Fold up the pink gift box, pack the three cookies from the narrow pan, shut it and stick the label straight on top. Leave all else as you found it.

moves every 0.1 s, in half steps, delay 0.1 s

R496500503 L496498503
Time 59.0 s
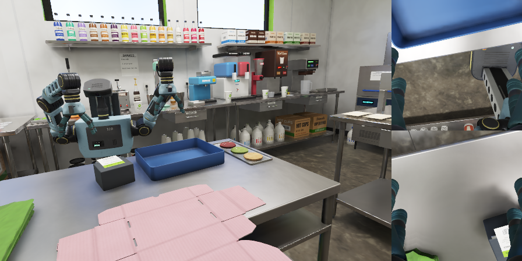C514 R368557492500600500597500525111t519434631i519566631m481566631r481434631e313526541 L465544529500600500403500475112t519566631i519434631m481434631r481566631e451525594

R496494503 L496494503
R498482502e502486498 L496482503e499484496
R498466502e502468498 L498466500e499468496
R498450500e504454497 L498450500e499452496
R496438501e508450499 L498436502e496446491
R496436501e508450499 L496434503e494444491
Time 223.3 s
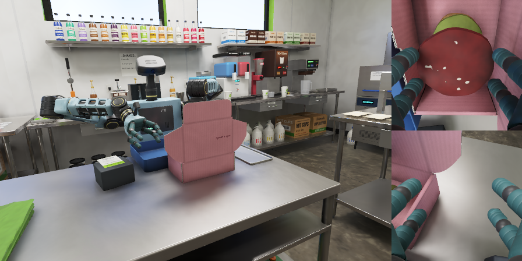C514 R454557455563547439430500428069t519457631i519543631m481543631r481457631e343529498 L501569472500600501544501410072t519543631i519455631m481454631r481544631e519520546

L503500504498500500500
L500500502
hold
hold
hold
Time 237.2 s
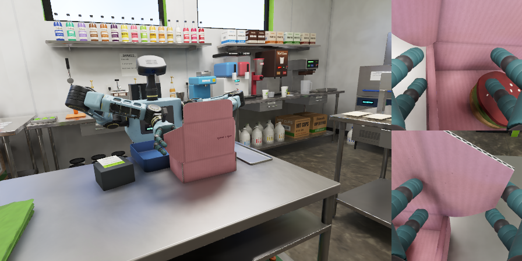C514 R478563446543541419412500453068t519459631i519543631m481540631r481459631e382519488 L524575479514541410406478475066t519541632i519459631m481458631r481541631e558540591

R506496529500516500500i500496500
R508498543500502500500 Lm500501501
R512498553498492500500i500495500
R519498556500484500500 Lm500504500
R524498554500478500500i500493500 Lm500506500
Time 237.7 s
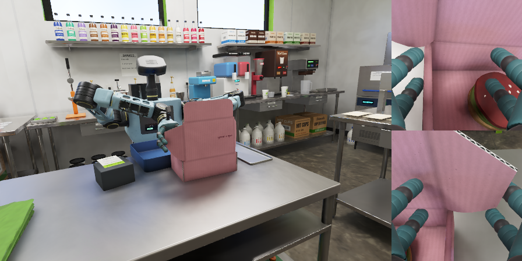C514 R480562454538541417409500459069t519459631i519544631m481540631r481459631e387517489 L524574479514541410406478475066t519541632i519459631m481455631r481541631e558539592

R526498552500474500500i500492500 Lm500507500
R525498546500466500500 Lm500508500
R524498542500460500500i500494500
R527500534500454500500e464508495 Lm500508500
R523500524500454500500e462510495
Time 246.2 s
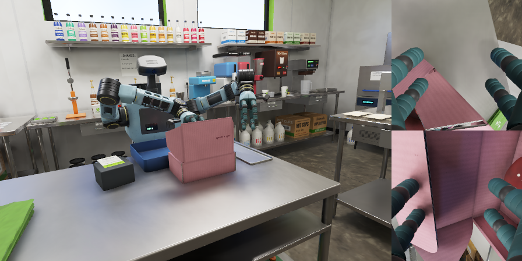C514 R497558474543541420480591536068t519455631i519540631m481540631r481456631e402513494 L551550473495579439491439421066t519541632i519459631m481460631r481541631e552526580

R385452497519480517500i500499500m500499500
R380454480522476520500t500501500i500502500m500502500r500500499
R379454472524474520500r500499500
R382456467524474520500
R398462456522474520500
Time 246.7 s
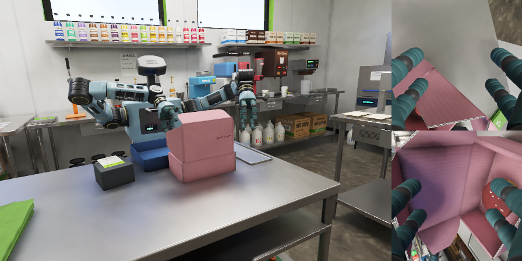C514 R473549473549557434463582544069t519457631i519542631m481542631r481457631e369516492 L551550472495579439491439421066t519541632i519459631m481460631r481541631e552526580

R421474438522474520500
R455488413520474519500r500501500e459532498
R484500393517476517500e498522488
R504508381515476517500
R516514379513478516500
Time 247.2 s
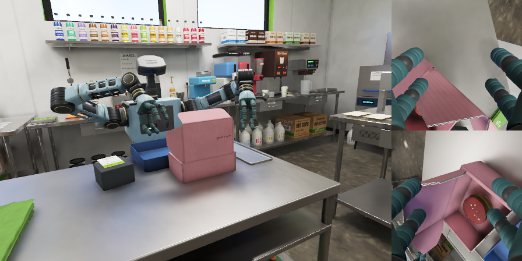C514 R461546456550573454444568547069t519457631i519543631m481542631r481457631e360522491 L551550473495579439490439421066t519541632i519459631m481460631r481541631e552526580

R536518389510484512500
R554520406505490507500
R546516440
R527508472
hold
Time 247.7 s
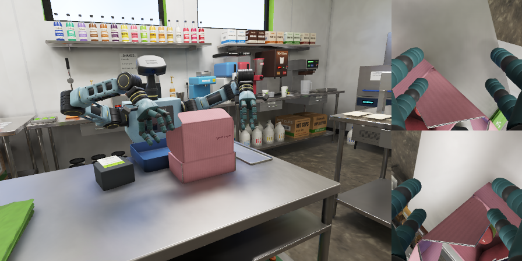C514 R469550436549580464434560545069t519457631i519543631m481542631r481457631e374524486 L551550472495579439491439421066t519541632i519459631m481460631r481541631e552526581

hold
hold
hold
hold
hold
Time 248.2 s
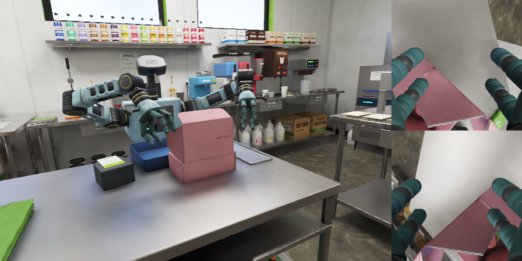C514 R470550436549579463435561545069t519457631i519543631m481542631r481457631e374524486 L551550473495579439491439421066t519541632i519459631m481460631r481541631e552526580

R500498502
hold
hold
R498500502
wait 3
R521498514t500498500i500502500m500503500r500498500 L472498493498498500500t500504499i500496500m500495500r500504500
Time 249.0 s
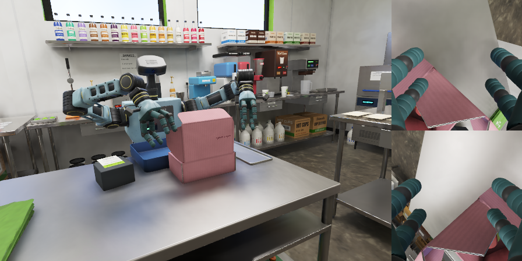C514 R470550436549579463435561545069t519457631i519543631m481542631r481457631e374524486 L551550473495579439490439421066t519541632i519459631m481460631r481541631e552526580

R542500529498500498500 L447498488e490484488
R546500540m500502500 L435500492498498498500
R535500546 L440502503498498498500t500501500r500502500
R527500548495500497500 L445500508493500497500
R527500546491500496500 L445502510491500498500
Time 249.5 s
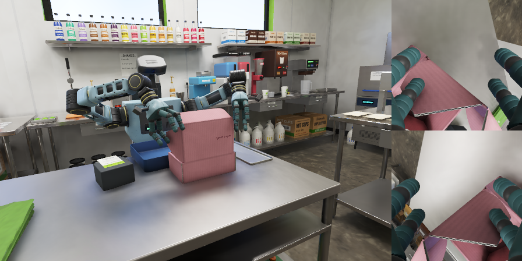C514 R477550442549579462435562544073t519455631i519544631m481545631r481455631e378522486 L541550471496578438491438422073t519545631i519456631m481455631r481544631e551523581

R528502542489500494500e505486507 L448502506489500496500
R525504538484500493500 L452504505484500493500m500500501
R513508538475500488500 L464506513475500488500m500500501
R498512541466500484500 L473512528466500484500
R486516543462500481500 L476516537460500483500
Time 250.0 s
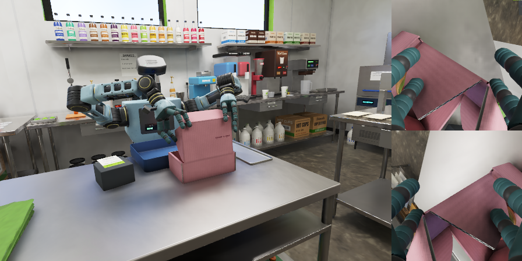C514 R482551450553570453439570536073t519455631i519544631m481546631r481454631e376520487 L532551473501570429488429430073t519545631i519456631m481454631r481545631e552524587

R482520544460498481500 L477520541458500481500
R481526540458498481500 L479524539458500481500
R483528538457498480500m500498501r500502500 L483528538458502481500
R484532536457500480500 L484530534458502481500m500501500e516548544
R486532533460500481500 L486530531460502481500
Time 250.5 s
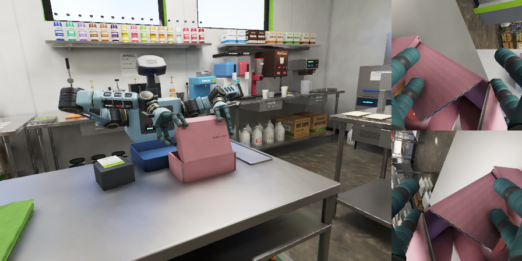C514 R479555458561545435450586512073t519455631i519544631m481545631r481453631e369524487 L528555481509545411477414455073t519545631i519456631m481454631r481545631e557533599

R489526529471500487500r500503500e500522490 L484524525471500487500m500502500
R492522524r500504500e503512493 L486520521484500493500
R495512515495500497500m500499500
L493504507
L497500505
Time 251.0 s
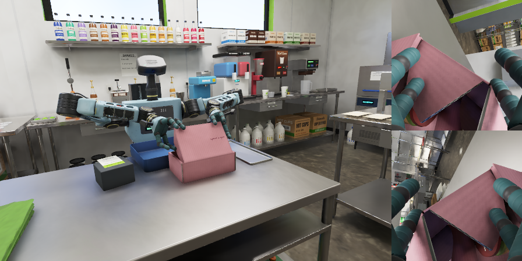C514 R477559463565529430457590498073t519455631i519544631m481545632r481454631e368527486 L525560485511529405470410469074t519545631i519456631m481455631r481546631e558538603

hold
Rr500504501
Rm500499499
L505492503507496505500t500488500i500511500m500500499r500488500
L514482510516488511500t500493500m500509500r500490500
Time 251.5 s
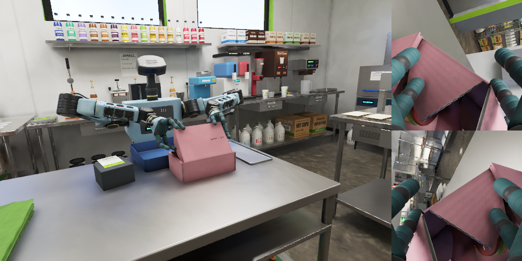C514 R477560463565529429457590498073t519455631i519544631m481545631r481454631e368527486 L525560485511530405470410468069t519542631i519458631m481455631r481544631e558538603

L521472516526482518500t500487499i500523498m500524498r500477498
L526466520532480520500t500476495i500536490m500542490r500463490
L522462520534480520500t500473492i500537486m500542486r500462486
Rr500505500 L514460520535478522500t500505501i500488502m500492501r500511502
Rr500504500 L506460519535478522500m500475506r500525506e481446477
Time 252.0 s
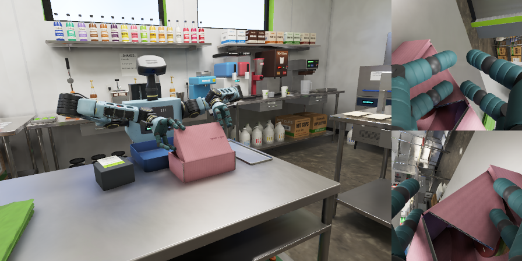C514 R477560463564530429456590498073t519455631i519544631m481545631r481455631e369527486 L531553489518552416489417446008t519517627i519493624m481491625r481509625e557531602

L499458518535478522500m500474507r500526507
L497456517534478520500t500506501m500489502r500511501
Rm500498501 L495456515534478520500r500502500
L488458512535478522500
L479460510535478522500
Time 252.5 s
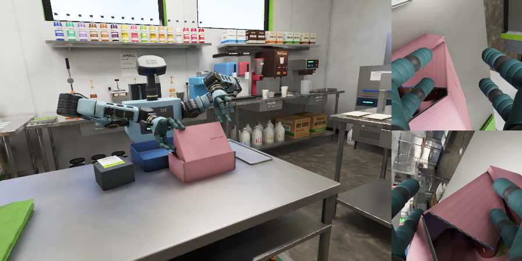C514 R477560463564530429456590498073t519455631i519544631m481545631r481455631e369527486 L531545493521574436511433427049t519533631i519468631m481467631r481533631e552520595

L458466502535480522500
L429474491534480520500
L406490477530482517500
Rr500503500 L395512463523486514500e439460414
L414522465514490510500
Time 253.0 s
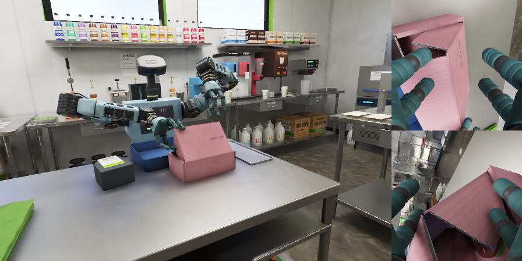C514 R477560463564530429456590498073t519455631i519544631m481545631r481455631e369527486 L516541490517589458531455416049t519533631i519467631m481467631r481533631e541510580

L447518477
hold
hold
Rm500498500
hold
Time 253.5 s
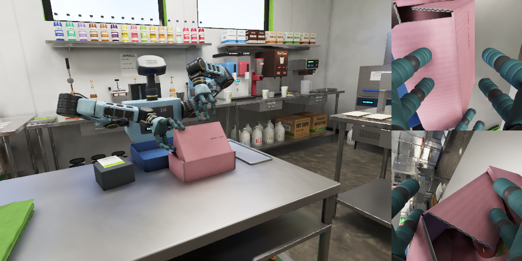C514 R477560463564530429456590498073t519455631i519544631m481545631r481455631e369527486 L509544487515591461534458416049t519533631i519467631m481467631r481533631e537508575

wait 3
L503500504
Rm500499499
Rr500503500
hold
hold
L500514502500498500500
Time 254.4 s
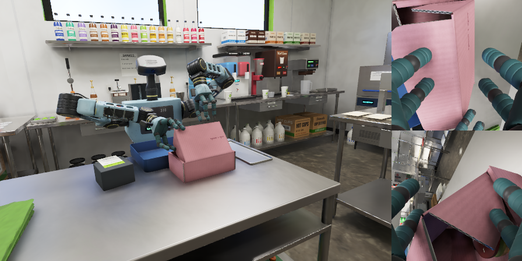C514 R477560463564530429456590498073t519455631i519544631m481545630r481455631e369527486 L510544487515591461534458416049t519533631i519467631m481467631r481533631e538508575

L500530502500496500500
R500500502m500498501r500502500 L502544502500494500500
L502548502500494500500
Rm500498501 L502548498
L503546495
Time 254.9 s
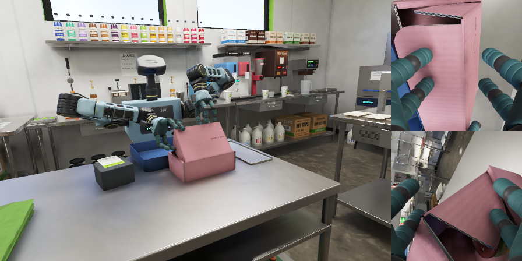C514 R477560463564530429456590498073t519455631i519544631m481546631r481456631e369527486 L510552487517591461537458417048t519533631i519468631m481467631r481533631e539510574

L505546493i500498501
R494498499 L505544493
R465494488r500501500 L503540495
R432488476m500497500 L502532498
R414482467510502498500m500498500r500499500e401520535 L500520500
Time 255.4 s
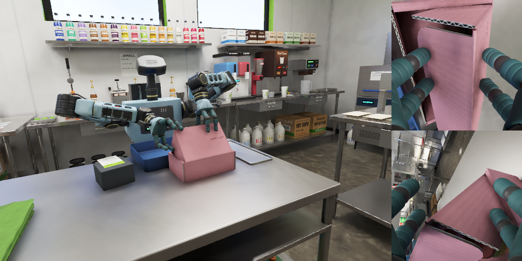C514 R472559461564530429456590498073t519455631i519544631m481544631r481456631e362528487 L511561486517591462537458417050t519533631i519466631m481467631r481534631e541513573

R418480465520504498500m500501500e406514540 L498514502
R430480464530506496500 L498518502
R442480462536506497500r500499500 L499528504500500500500
R448480463540508497500 L499534506504500501500i500501500
R448478463540508497500 L498534509511500504500i500502500
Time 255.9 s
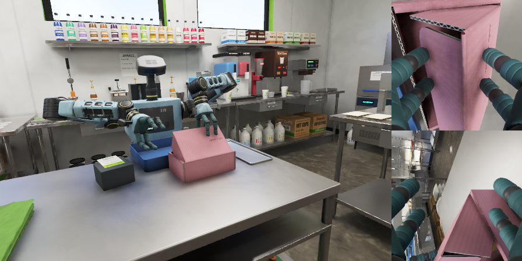C514 R457556453563543435458589518073t519455631i519544631m481545631r481456631e346531495 L511565486517591462537458417052t519533631i519465631m481466631r481534631e542514572

R446470463536512497500 L496530509522500510500m500501500r500498500
R440460464530518498500 L496528511531500514500m500502500e491508471
R436446465523526502500 L496526511538500517500t500496500i500508499m500508499r500493499
R435438467515532505500 L496522509540500517500t500494499i500511498m500510498r500491499
R453452478509526506500 L497518507538500517500
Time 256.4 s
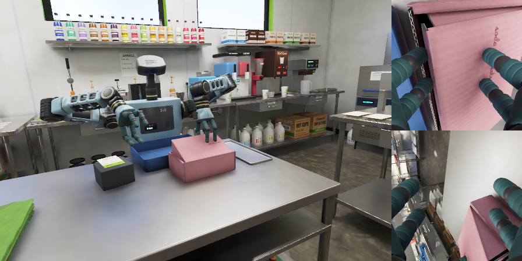C514 R443547445554556437464583542073t519455631i519544631m481545631r481455631e341531499 L509571489508598482540480411050t519532631i519466631m481468631r481533631e540516567

L498512502531502514500
L500510500529502513500t500496500i500507499m500507499
L502510498527502511500t500497500i500505499m500505499r500495500
L505514493520500508500t500498500i500504499m500504499r500496500
L506518489
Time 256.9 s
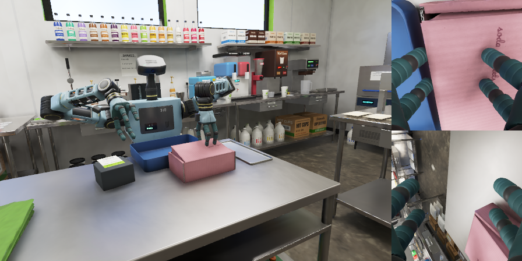C514 R440543444549558435465582546073t519455631i519544631m481545631r481455631e342530499 L509572489500600500541500409051t519532630i519464631m481466631r481533630e537519560

L506520489504500501500
L505516495498502498500t500500501i500503500m500503500r500498500
L502510500i500502500
L502498502m500499501
R500498502 L504464501498506500500t500504501i500498501m500497501r500503501
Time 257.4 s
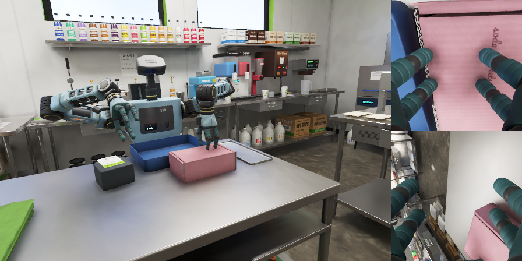C514 R440544444549558434465582546073t519455631i519544631m481545631r481455631e342530499 L510575487500600500540500409045t519530631i519469630m481470631r481530630e537521559

L508434499500510500500t500504500
L506436501500510500500t500502500
hold
L501486504r500501500
hold
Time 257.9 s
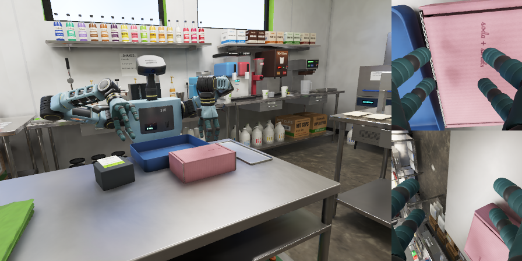C514 R440543444549558435465582546073t519455631i519544631m481545631r481455631e342530499 L511566487500600500536500407051t519533631i519467631m481468631r481532631e535518559

hold
hold
B498503495
B493512481
B486524463
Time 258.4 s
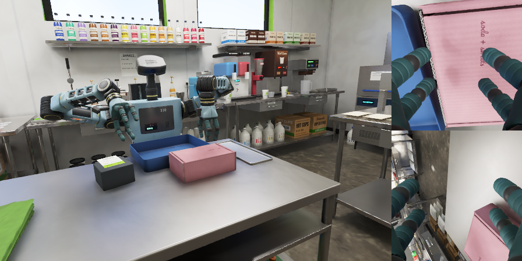C514 R438544445547558434466581547073t519455631i519544631m481545631r481455631e341530503 L510566486500600501534501406051t519533631i519467631m481468631r481533631e536518559

B480534449
B478539443
B479537445
B483529456
B490517473
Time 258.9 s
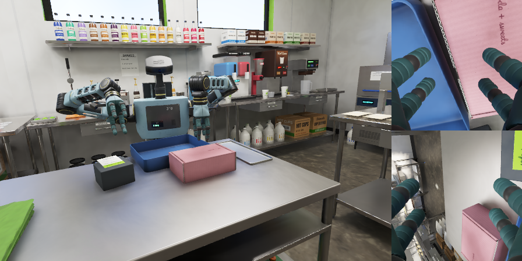C514 R424543465534558425476582552073t519455631i519544631m481545631r481455631e339530539 L502566491500600500515500401051t519533631i519467631m481468631r481533631e540518556

hold
hold
hold
hold
hold
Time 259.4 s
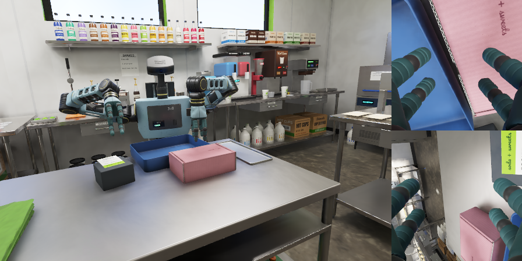C514 R422544464533558425477582553073t519455631i519544631m481545631r481455631e339530541 L501566490500600500513500401051t519533631i519467631m481468631r481533631e541518556

hold
hold
hold
hold
hold
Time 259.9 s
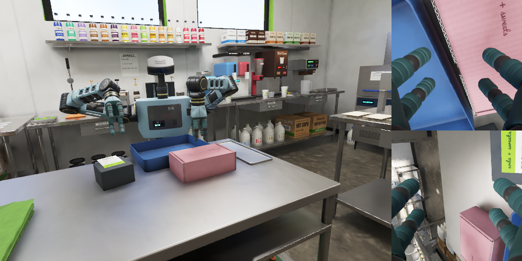C514 R422544465533558425477582553073t519455631i519544631m481545631r481455631e339530541 L501566490500600500514500401051t519533631i519467631m481468631r481533631e541518556

R474524515496494499500t500504500i500495500m500496500r500505500 L516496497498514500500t500495500i500505500m500505500r500495500
R446550526493488495500t500511500i500488500m500489500r500512500 L529492492494530503500
R425568534491482494500t500511500i500488500m500489500r500512500 L539490489493540503500t500495500i500505500m500505500r500495500
R418572538489482494500t500512500i500488500m500489500r500512500 L541488488493544503500t500495500i500506500m500506500r500495500
R418572538489480494500t500512500i500488500m500488500r500512500 L542488486492544501500t500494500i500506500m500506500r500495500
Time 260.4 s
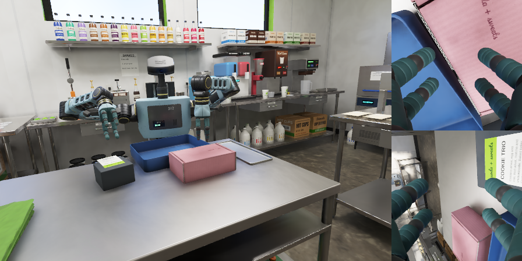C514 R411553470541553425475585547049t519467631i519533631m481534631r481467631e329545553 L506565489498600497494497400039t519527631i519472631m481473631r481527631e544520557

R416568538489480494500t500512500i500488500m500488500r500512500 L544490486493546503500t500494500i500506500m500506500r500494500
R414566539488480492500t500503499i500495499m500495499r500505499e484612623 L544490486493546503500t500494500i500506500m500506500r500494500
R418562538488482492500t500511497i500483495m500483495r500517495e500602618 L544490486493544503500t500494500i500506500m500506500r500494500
R442542527491488496500t500504499i500495499m500494499r500505499 L542490486493544503500t500494500i500506500m500506500r500494500
Rt500511497i500486496m500485496r500514496 L542490486491544504500t500494500i500506500m500506500r500494500
